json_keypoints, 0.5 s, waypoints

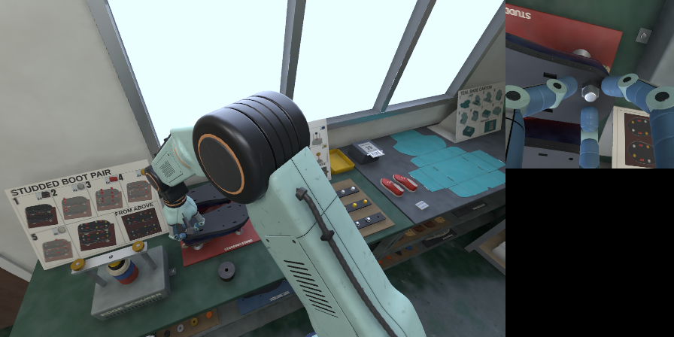R 467 250 154, 0 1 -100, 30 96 0, 27, tips 0 -22 147, 18 11 147, -19 11 147. Base. Camera 47 181 767, 69 -26 -68, -35 -94 0
{"arm": {"points": [467.4, 249.4, 274.4, 459.9, 227.5, 154.3, 473.9, 272.7, 154.5], "thumb": [0.0, -21.9, 146.6], "index": [18.5, 10.7, 146.6], "middle": [-19.1, 10.6, 146.6]}, "base": [0.0, 0.0, 0.000]}

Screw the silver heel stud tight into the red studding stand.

{"arm": {"points": [467.4, 249.7, 274.3, 484.5, 233.7, 154.2, 450.0, 266.4, 154.4], "thumb": [0.0, -22.1, 146.6], "index": [18.6, 10.7, 146.6], "middle": [-18.9, 10.5, 146.5]}, "base": [-0.1, 0.0, 0.000]}
